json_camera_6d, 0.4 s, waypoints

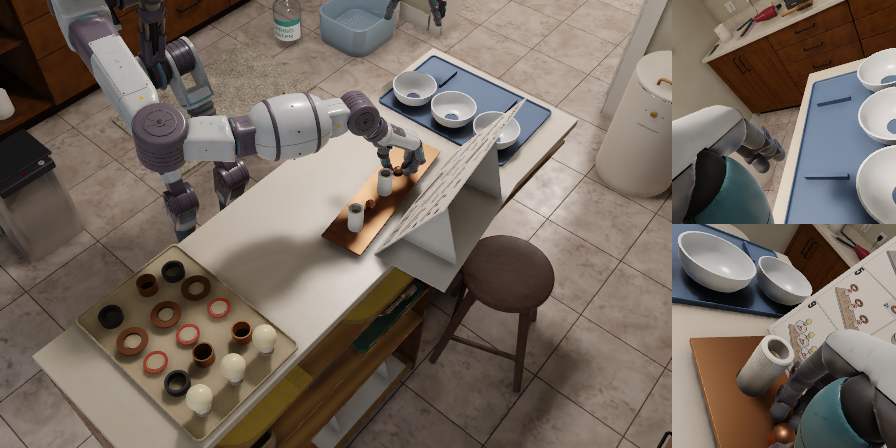R 161 -147 1693, 0 63 77, 99 -13 11, 21, tips 22 38 153, 34 80 155, 9 79 154. L 223 -597 1865, 0 64 77, -99 -10 9, 119, tips 22 14 152, 34 -130 153, 9 -130 155. Camera 1267, 0 -63 -78
{"right": {"position": [0.161, -0.147, 1.693], "rotation": [-0.166, -0.763, 0.625, 0.986, -0.129, 0.105], "gripper": 0.021, "thumb": [0.022, 0.038, 0.153], "index": [0.034, 0.080, 0.155], "middle": [0.009, 0.079, 0.154]}, "left": {"position": [0.223, -0.597, 1.865], "rotation": [-0.135, 0.765, -0.630, -0.991, -0.103, 0.087], "gripper": 0.119, "thumb": [0.022, 0.014, 0.152], "index": [0.034, -0.130, 0.153], "middle": [0.009, -0.130, 0.155]}}

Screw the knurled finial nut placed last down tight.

{"right": {"position": [0.163, -0.146, 1.695], "rotation": [0.375, -0.722, 0.581, 0.927, 0.297, -0.230], "gripper": 0.001, "thumb": [0.023, 0.055, 0.148], "index": [0.032, 0.071, 0.153], "middle": [0.009, 0.071, 0.151]}, "left": {"position": [0.224, -0.596, 1.866], "rotation": [-0.135, 0.765, -0.629, -0.991, -0.104, 0.087], "gripper": 0.119, "thumb": [0.022, 0.014, 0.152], "index": [0.033, -0.130, 0.153], "middle": [0.009, -0.130, 0.155]}}
